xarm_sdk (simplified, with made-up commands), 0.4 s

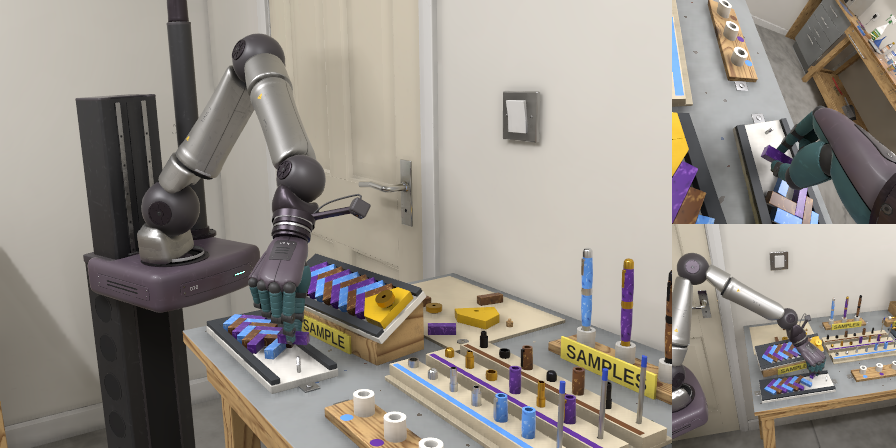R 547 -157 916, 0 0 -100, 40 -92 0, 4, tips 15 33 124, 16 58 126, 7 45 63, -10 42 57, -22 42 51. Base. Camera 1246 -856 1295, -64 74 -22, 76 65 -4
arm.set_servo_cartesian([547.0, -157.4, 915.5, -179.9, 0.0, 23.6])
arm.set_gripper_position(32)
arm.move_thumb(15.1, 32.8, 124.3)
arm.move_index(15.8, 57.6, 125.9)
arm.move_middle(6.9, 45.2, 62.6)
arm.move_ring(-10.3, 42.1, 56.5)
arm.move_little(-21.8, 41.7, 51.3)
base.move(0.0, 0.0, 0.0)

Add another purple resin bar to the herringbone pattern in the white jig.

arm.set_servo_cartesian([546.7, -156.9, 901.8, -179.9, 0.0, 25.1])
arm.set_gripper_position(0)
arm.move_thumb(16.3, 46.4, 120.3)
arm.move_index(17.7, 44.4, 121.4)
arm.move_middle(6.8, 45.2, 62.4)
arm.move_ring(-10.5, 42.3, 56.4)
arm.move_little(-21.1, 40.9, 51.8)
base.move(-0.1, -0.2, 0.0)
